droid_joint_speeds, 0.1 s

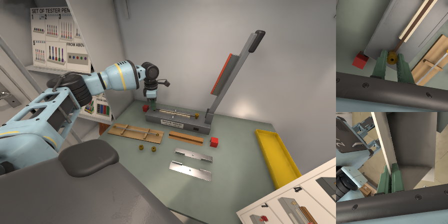R joints 154 65 -110 107 -40 107 -8, 353 -311 281, -41 28 -87, 72 -49 -50, 3. L joints 113 59 -88 80 89 -90 150, 555 440 90, 1 -1 -100, -77 -63 0, 20. Torso joints 424. Base. Head 37 39. Camera 174 51 484, 62 46 -63, 60 -80 0

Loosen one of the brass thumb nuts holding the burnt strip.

[0.00, 0.00, 0.00, 0.00, 0.00, 0.00, 0.00, 1.00, 0.00, 0.02, 0.00, 0.05, -0.03, 0.01, 0.07, 0.73, 0.000, 0.000, 0.000, 0.00, 0.00, 0.00]
